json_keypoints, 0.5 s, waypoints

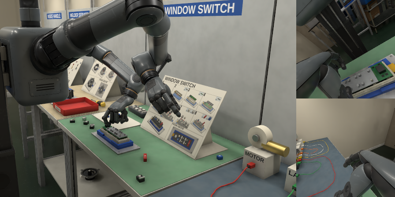R 397 -377 245, 44 -46 -77, -71 -70 1, 45, tips 17 4 124, 27 88 125, 6 44 75, -13 40 66. L 368 -15 86, -4 0 -100, 99 16 -4, 28, tips 17 -15 108, 27 -77 109, 6 -44 75, -13 -40 67. Base. Camera -178 -1046 521, 55 79 -26, 82 -57 2
{"right": {"points": [343.7, -322.3, 337.8, 420.1, -354.1, 245.0, 373.9, -399.8, 245.4], "thumb": [17.0, 4.3, 123.5], "index": [27.3, 87.8, 124.9], "middle": [5.6, 43.7, 75.0], "ring": [-13.1, 40.5, 66.4]}, "left": {"points": [372.5, -15.0, 206.2, 391.5, -10.7, 85.3, 343.7, -18.5, 87.3], "thumb": [17.3, -15.4, 107.8], "index": [26.7, -77.1, 109.1], "middle": [5.6, -43.7, 75.2], "ring": [-13.1, -40.2, 66.8]}, "base": [0.0, 0.0, 0.000]}

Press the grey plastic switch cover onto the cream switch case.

{"right": {"points": [343.6, -322.3, 337.8, 420.1, -354.0, 245.0, 373.8, -399.9, 245.5], "thumb": [16.9, 4.6, 123.6], "index": [27.5, 88.0, 124.9], "middle": [5.6, 43.7, 75.1], "ring": [-13.3, 40.4, 66.5]}, "left": {"points": [372.5, -14.9, 206.1, 411.8, -7.3, 84.4, 323.4, -21.8, 88.0], "thumb": [17.2, 11.5, 122.7], "index": [28.4, -105.7, 123.6], "middle": [5.6, -43.7, 75.3], "ring": [-13.3, -40.2, 66.9]}}
